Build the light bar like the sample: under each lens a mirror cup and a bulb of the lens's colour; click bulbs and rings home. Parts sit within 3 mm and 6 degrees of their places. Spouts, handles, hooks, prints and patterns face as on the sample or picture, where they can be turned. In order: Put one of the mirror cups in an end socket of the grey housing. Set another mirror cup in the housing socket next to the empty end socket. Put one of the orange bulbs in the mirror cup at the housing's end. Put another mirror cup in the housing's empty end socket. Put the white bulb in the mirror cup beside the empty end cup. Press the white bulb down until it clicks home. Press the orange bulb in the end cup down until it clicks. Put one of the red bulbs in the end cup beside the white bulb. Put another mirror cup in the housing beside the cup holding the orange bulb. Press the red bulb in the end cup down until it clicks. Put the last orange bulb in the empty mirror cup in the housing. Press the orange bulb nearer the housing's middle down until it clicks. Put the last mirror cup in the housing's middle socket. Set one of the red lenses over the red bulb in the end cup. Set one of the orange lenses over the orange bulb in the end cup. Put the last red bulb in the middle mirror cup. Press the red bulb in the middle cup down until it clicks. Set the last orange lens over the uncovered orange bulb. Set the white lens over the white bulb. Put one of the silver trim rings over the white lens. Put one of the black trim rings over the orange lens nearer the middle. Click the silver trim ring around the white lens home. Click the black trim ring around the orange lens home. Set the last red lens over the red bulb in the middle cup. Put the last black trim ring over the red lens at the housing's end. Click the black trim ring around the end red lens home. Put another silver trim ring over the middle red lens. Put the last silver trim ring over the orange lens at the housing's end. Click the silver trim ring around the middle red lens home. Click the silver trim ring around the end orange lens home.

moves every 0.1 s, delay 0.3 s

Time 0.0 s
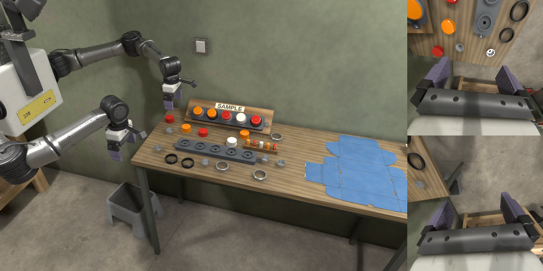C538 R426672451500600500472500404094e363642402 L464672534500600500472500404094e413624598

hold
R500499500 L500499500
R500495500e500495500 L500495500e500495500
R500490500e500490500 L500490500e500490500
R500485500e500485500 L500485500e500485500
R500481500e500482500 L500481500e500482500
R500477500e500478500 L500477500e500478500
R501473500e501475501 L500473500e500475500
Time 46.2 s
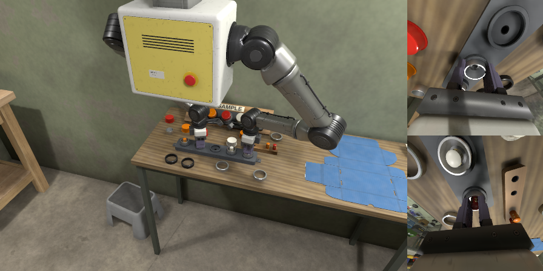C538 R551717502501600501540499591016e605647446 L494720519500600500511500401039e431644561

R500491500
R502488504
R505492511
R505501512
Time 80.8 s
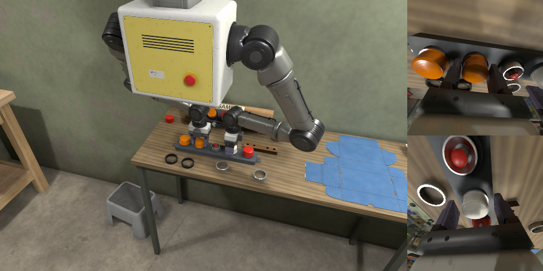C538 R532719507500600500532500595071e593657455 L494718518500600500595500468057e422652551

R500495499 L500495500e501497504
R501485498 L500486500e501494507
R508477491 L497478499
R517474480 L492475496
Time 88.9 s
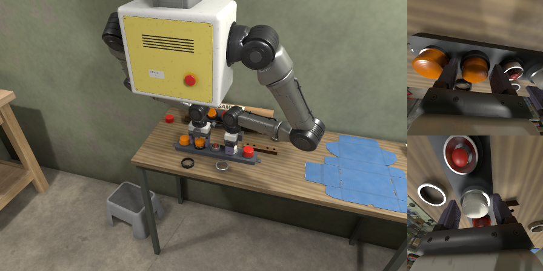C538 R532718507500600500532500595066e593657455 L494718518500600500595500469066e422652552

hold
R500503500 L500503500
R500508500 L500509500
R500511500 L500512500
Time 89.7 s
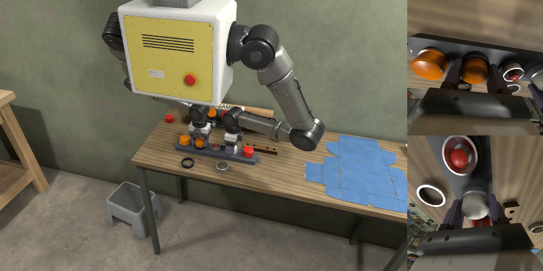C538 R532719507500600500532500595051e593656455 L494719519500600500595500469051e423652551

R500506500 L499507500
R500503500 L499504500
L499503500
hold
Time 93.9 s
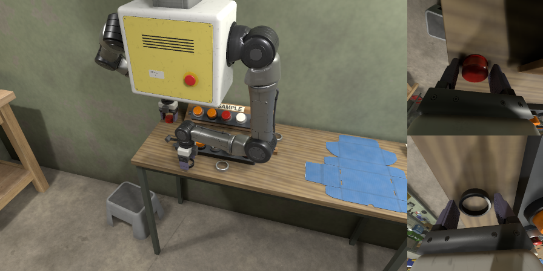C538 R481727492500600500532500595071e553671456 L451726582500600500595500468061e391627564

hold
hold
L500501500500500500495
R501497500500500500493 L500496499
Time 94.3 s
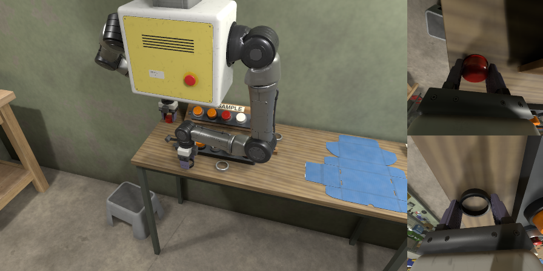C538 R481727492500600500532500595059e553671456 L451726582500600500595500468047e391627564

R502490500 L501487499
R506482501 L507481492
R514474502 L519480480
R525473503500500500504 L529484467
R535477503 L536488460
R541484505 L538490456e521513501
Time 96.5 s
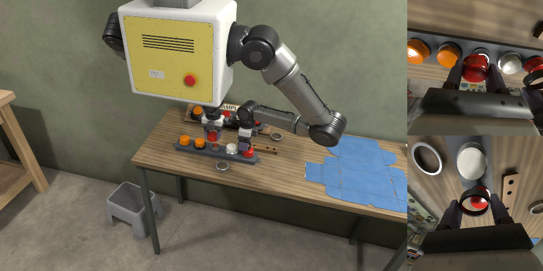C538 R547708501500600500532500595059e607645448 L511707515500600500595500468047e439651552

hold
hold
L500500501
hold
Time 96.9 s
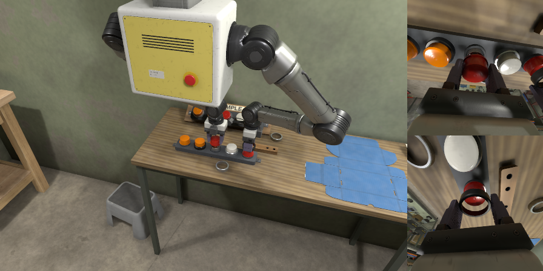C538 R551710502500600500532500595059e609643447 L513710512500600500595500468047e441653550

hold
R499510500 L500507501
R499519500 L500513501e501501499
R499522500 L500515500
R500520500 L500513500
R501517501 L500511500
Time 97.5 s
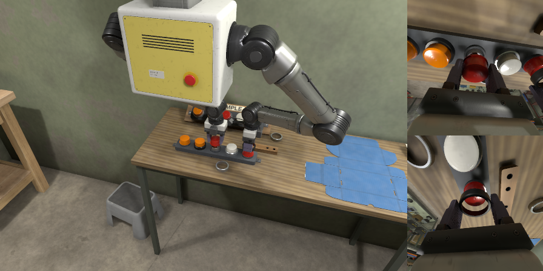C538 R551711502500600500532500595059e608644447 L513711513500600500595500468047e441653550

R500514500 L500509500
R499508500 L500505500
R500503500
hold
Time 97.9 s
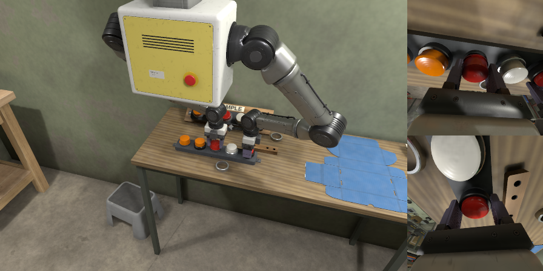C538 R551720502500600500532500595059e606646447 L513717513500600500595500468047e441654548

hold
R500502500500500500510
R500502500500500500507
hold
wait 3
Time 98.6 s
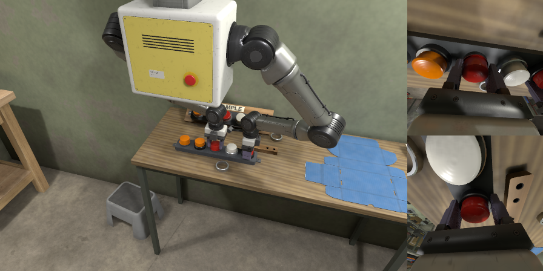C538 R551721502500600500532500595059e605647447 L513718513500600500595500468047e441654548

R500497500
R500493500
R500491500
R499493500
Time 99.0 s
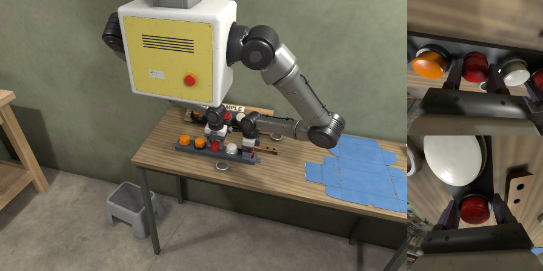C538 R551722502500600500532500595066e605647448 L513718513500600500595500468047e441654548

R499495500
hold
hold
hold
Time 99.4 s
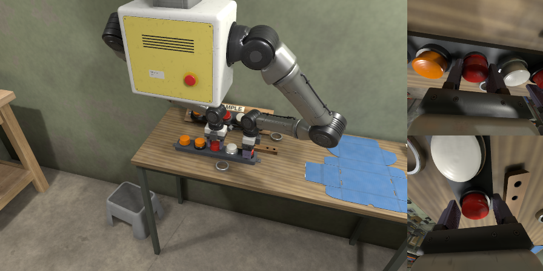C538 R551719501500600500532500595066e606646447 L513718513500600500595500468047e441654548

R500500500500500500485
hold
hold
hold
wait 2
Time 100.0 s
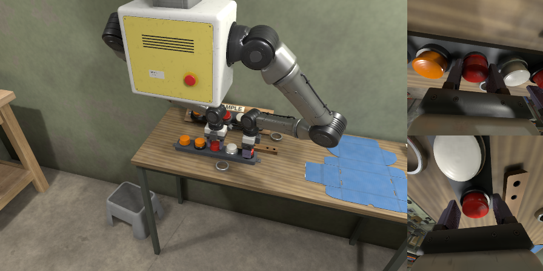C538 R550718502500600500532500595066e606646447 L513718513500600500595500468047e441654548

R500504500
R500509500
R500512500
R500515500
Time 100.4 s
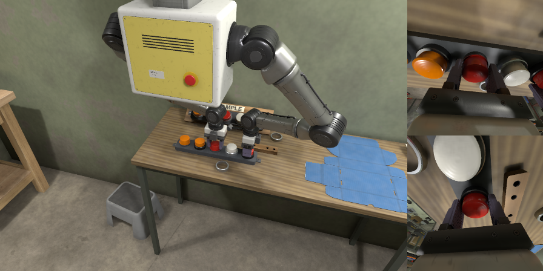C538 R550718502500600500532500595051e606646447 L513718513500600500595500468047e441654548

R500516500
R500516500
R499500501500500500500 L498500501
hold
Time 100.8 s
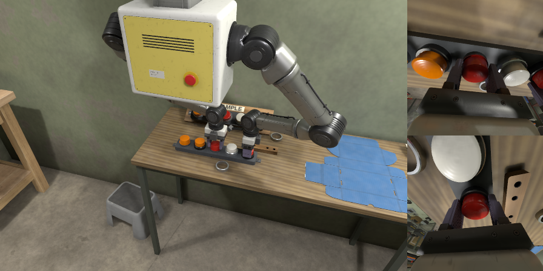C538 R551719502499600500532500595051e606646447 L513718513500600500595500468047e441654548

L499500500
hold
hold
R499500499500500500520 L500500500500500500524
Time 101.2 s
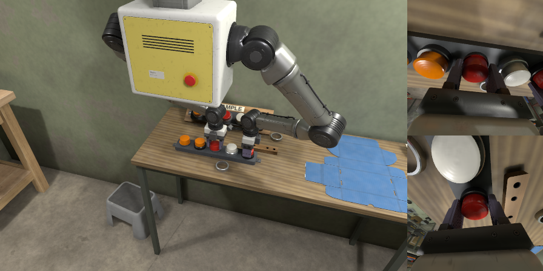C538 R550719502500600500532500595051e606646448 L513718513500600500595500468047e441654548

hold
hold
hold
hold
hold
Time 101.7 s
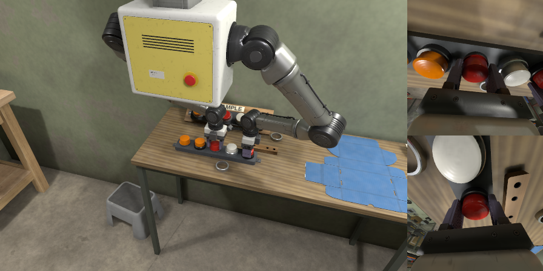C538 R550719502500600500532500595053e606646447 L513718513500600500595500468047e441654548

hold
hold
R500495500 L500497500
R501485500 L501490499
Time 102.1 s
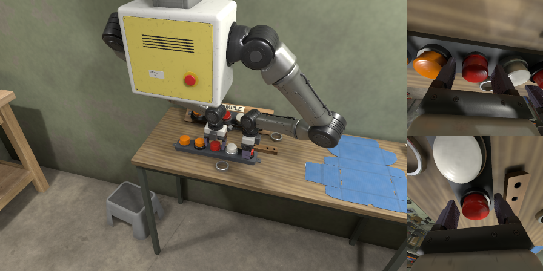C538 R550719502500600500532500595071e606646447 L513718513500600500595500468071e441654548

R504476503 L501481497
R511472509 L502473493
R520479518 L504475487
R532493528 L506486478e513502493
R541506535 L508502470e516507484
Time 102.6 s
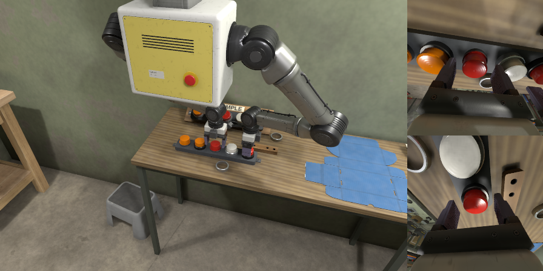C538 R551714502500600500532500595071e607645448 L513714512500600500595500468071e441654549

R544513538 L509516464e517511476
R543515539 L509523463
R543515539 L508524465
R542514538 L507522471
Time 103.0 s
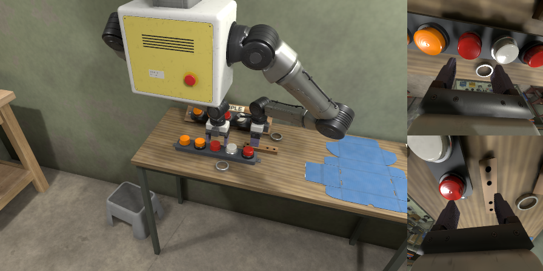C538 R562709513500600500532500595071e612640452 L515708504500600500595500468071e445654546

R541514537 L505518479
R536513532 L503513487
R527512525 L501507494
R517509515 L500503498
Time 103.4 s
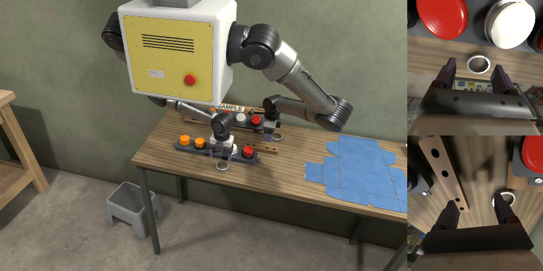C538 R580716529499600500532500595071e613639461 L519717490500600500595500468071e452660535

R507507506
R502504502
hold
hold
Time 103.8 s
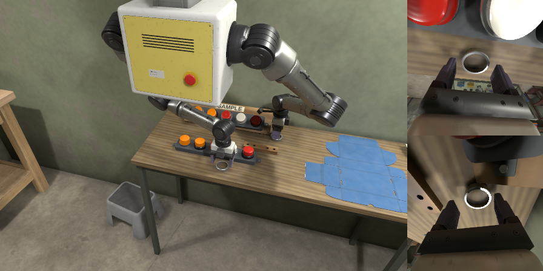C538 R591721540499600500532501595071e611640468 L520721487500600500595500468071e453661531

hold
R500508500 L500509500
R500516500 L500517500
R499516499 L499516500e502501498
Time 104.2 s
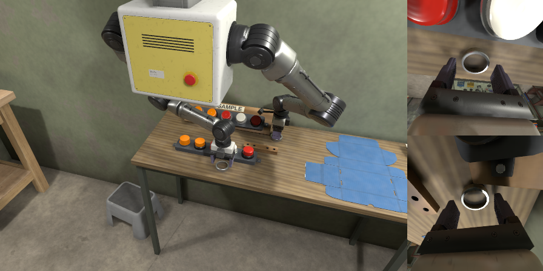C538 R592722540500600500532500595071e611640469 L520721487500600500595500468071e453661531

R499509499 L500509500
hold
hold
R500500500
